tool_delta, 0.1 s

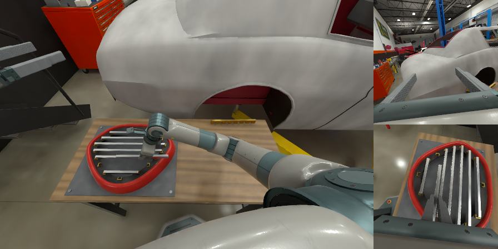R -216 621 313, -45 89 -1, -1 0 100, 12. L -430 187 435, 43 7 90, 90 1 -43, 128. Base. Camera 732, 0 77 63, 100 0 0

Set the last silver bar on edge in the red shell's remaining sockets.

R560488534498501501489 L500500500500500500500 B500500500
